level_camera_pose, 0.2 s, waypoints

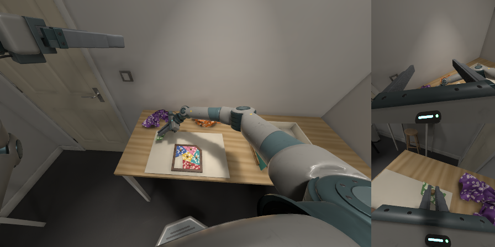R -182 690 553, -74 67 -13, -18 -1 98, 13. L -217 80 370, 48 24 84, 87 -2 -49, 128. Camera 1638, 0 73 69, 100 0 0
R454672388426567487482499598013 L446520342548524584587498451128

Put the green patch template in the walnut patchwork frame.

R457670385425567501502500600008
